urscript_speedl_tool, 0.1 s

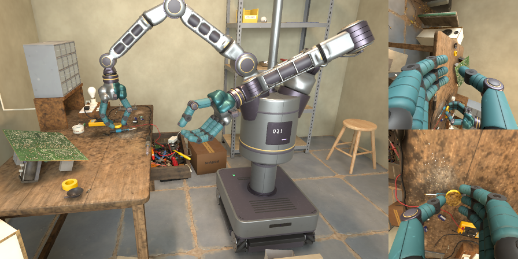R -453 518 1451, 2 100 0, -92 2 -38, 45, tips 0 -37 232, 37 29 233, 0 37 235, -37 29 234. L -31 395 1023, -82 40 -40, -36 -91 -17, 31, tips 0 31 232, 37 -28 235, 0 -28 235, -37 -28 234. Camera 1347, 0 36 93, 100 0 0

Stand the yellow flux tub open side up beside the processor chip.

speedl(in_tool([-0.128, 0.186, 0.012, 0.03, 0.01, 0.58]), a=5) # right
rq_move(217) # right
set_thumb([0.000, 0.000, 0.000]) # right
set_index([0.000, 0.000, 0.000]) # right
set_middle([0.000, 0.000, 0.000]) # right
set_ring([0.000, 0.000, 0.000]) # right
speedl(in_tool([0.002, 0.000, 0.000, 0.00, 0.00, 0.00]), a=5) # left
rq_move(216) # left
set_thumb([0.000, 0.000, 0.000]) # left
set_index([0.000, 0.000, 0.000]) # left
set_middle([0.000, 0.000, 0.000]) # left
set_ring([0.000, 0.000, 0.000]) # left
